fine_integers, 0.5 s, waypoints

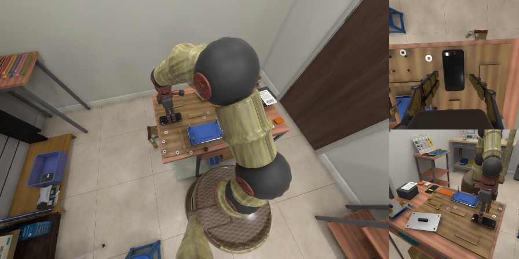R 532 218 71, 0 0 -100, 100 5 0, 83. Camera 40 180 761, 46 -10 -88, -21 -98 0
53201,21794,7076,21630,22722,11,8330

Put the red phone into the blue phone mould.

53163,21746,3889,21634,22723,-1,8328
